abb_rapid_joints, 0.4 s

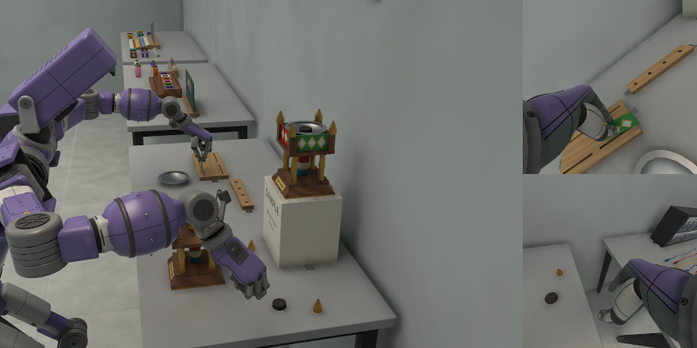R joints 145 78 -108 93 76 -68 70, 556 -454 153, 10 32 -94, 68 -71 -17, 24, tips 15 20 125, 15 74 125, 6 43 74, -10 40 66. L joints 125 73 -99 75 93 -46 -1, 591 484 75, 1 0 -100, -100 5 -1, 0, tips 15 -39 124, 17 -53 126, 6 -44 69, -10 -40 61. Torso joints 338. Base. Camera 338 -1394 833, 23 89 -40, 97 -24 2
T_ROB_R: MoveAbsJ [145.2,78.3,-108.0,92.9,76.4,-68.2,70.3], vmax, fine, tool0;
T_ROB_R: g_MoveTo 24.2;
T_ROB_R: Set_thumb [15.3,19.5,124.6];
T_ROB_R: Set_index [14.9,74.1,125.2];
T_ROB_R: Set_middle [6.2,43.3,74.5];
T_ROB_R: Set_ring [-9.9,40.2,65.9];
T_ROB_L: MoveAbsJ [125.0,73.3,-99.5,75.4,92.8,-45.9,-1.0], vmax, fine, tool0;
T_ROB_L: g_MoveTo 0.0;
T_ROB_L: Set_thumb [14.8,-38.7,124.3];
T_ROB_L: Set_index [16.7,-52.7,125.9];
T_ROB_L: Set_middle [6.4,-43.7,69.2];
T_ROB_L: Set_ring [-10.0,-40.3,61.0];
Set_torso [337.6];
Set_base [0.0,0.0,0.0];

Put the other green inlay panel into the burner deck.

T_ROB_R: MoveAbsJ [140.8,77.2,-106.1,87.0,93.1,-60.0,51.0], vmax, fine, tool0;
T_ROB_R: g_MoveTo 24.6;
T_ROB_R: Set_thumb [15.4,19.6,124.6];
T_ROB_R: Set_index [14.7,74.2,125.2];
T_ROB_R: Set_middle [6.2,43.4,74.6];
T_ROB_R: Set_ring [-9.9,40.2,66.0];
T_ROB_L: MoveAbsJ [131.1,74.6,-98.9,90.2,90.2,-51.7,3.1], vmax, fine, tool0;
T_ROB_L: Set_thumb [15.9,-48.3,121.2];
T_ROB_L: Set_index [18.3,-42.2,122.2];
T_ROB_L: Set_middle [6.4,-43.7,64.8];
T_ROB_L: Set_ring [-10.0,-40.8,57.7];
Set_torso [338.4];
